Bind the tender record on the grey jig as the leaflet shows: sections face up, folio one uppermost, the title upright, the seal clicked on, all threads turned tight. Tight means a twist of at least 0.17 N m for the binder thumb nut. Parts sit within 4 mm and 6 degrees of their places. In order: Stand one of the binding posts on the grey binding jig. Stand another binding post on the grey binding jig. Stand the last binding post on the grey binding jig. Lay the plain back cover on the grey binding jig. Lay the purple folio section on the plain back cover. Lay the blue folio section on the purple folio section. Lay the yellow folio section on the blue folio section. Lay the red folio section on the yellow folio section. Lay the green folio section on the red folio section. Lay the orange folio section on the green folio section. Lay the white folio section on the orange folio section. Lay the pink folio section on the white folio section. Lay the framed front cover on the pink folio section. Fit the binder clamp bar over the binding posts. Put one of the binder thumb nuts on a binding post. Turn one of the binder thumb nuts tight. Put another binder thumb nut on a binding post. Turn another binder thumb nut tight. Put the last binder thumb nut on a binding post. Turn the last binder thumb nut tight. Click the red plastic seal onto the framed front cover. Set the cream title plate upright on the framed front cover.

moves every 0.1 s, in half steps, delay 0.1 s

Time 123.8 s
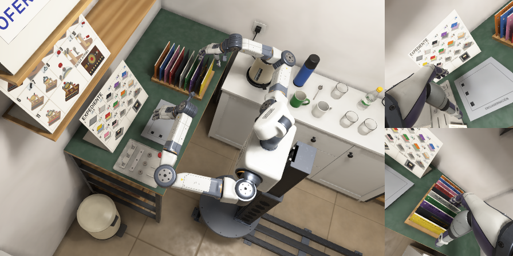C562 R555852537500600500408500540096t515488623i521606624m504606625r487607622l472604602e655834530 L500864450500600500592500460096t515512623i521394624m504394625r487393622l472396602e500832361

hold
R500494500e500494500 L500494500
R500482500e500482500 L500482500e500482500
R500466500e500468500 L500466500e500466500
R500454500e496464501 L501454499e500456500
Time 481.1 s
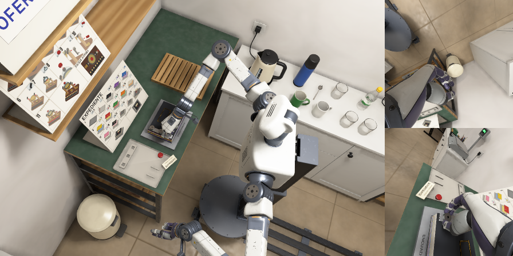C562 R505898444497600501427498431017t514531624i523562625m507563625r490543556l478542551e565806517 L491881311407531519469405504010t515466624i524441625m507440625r490460566l479461559e581811254

R501502502500574500500t502509498m499493498
R501502502500586500500t502508498e490558490
R498504501500602500500i499496499m500492497
R498504501500612500500t500506499m500493498e441550446
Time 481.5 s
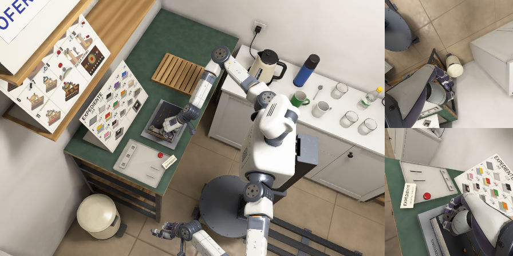C562 R505897444497600502402498483017t515531624i524562625m506563626r490543556l478542551e567820519 L491881311407531519469405504010t515466624i524441625m507440625r490460566l479461559e581811254

R500504500502614499500t500506498i499497499m500494498
R500504500502614499500i499498499e429544420
R500504500501614497500t500506498m500496498
R502502499501608497500i500499500r500499501e446536422
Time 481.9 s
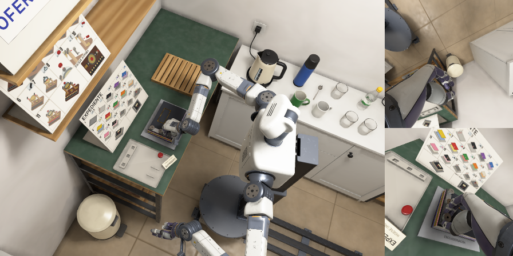C562 R504898444498600502422498562018t515529624i523561625m506562625r490543556l478542551e554830506 L491881311407531519469405504010t515466624i524441625m507440625r490460566l479461559e581810254

R502502499501594497500t501511498i500497500m500494498e449498432
R502502499503564496500t502514496i499495499m499491497e462482452
R502502499503530496500t502515496i499494498
Rt502512496i499496498m499492497r500501499
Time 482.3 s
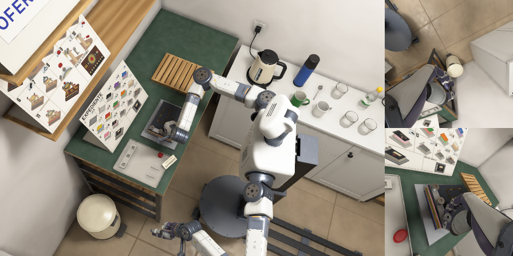C562 R504898443501600503468498595017t515531624i523561625m506563625r490542557l478542551e544832492 L491881311407531519469405504010t515466624i524441625m507440625r490460566l479461559e581811254

R503502501499500498500t501509498i500497499m500493498
Rt501508498m500494498
hold
R502502499500498500500t500504499i499499500m500497499
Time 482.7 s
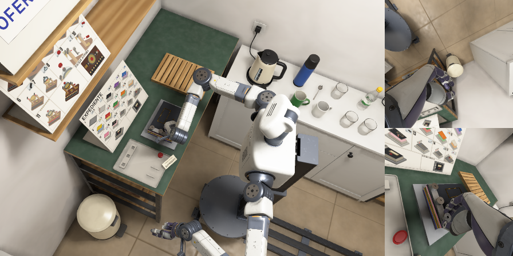C562 R504898444501600502470498595017t515530624i524561625m506563625r490543556l478542551e544832491 L491881311407531519469405504010t515466624i524441625m507440625r490460566l479461559e581811254

R502500499500494500500t500500499i499500500m499500500e496482502
R502500499500466500500t500498500i500502500m500502500e500456516
R501500502500426500500t500496500i500504500m500504500
R503500501500402500500t500494501i500507500m500507500r500498502l500499502
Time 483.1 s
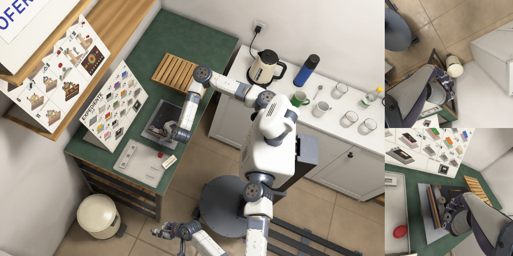C562 R504898443500600503452498588021t516528624i524563625m506564626r490543556l478542551e543828493 L491881311407531519469405504010t515466624i524441625m507440625r490460566l479461559e581811254

R504498503500390500500t499494501m500506500r500499504l501498503
R504498503500386500500t500497500m500503500r500497504l501498506
R501498502500386500500r500499506l500500504e571462575
R501500502500388500500t500501500r500500504l500500502
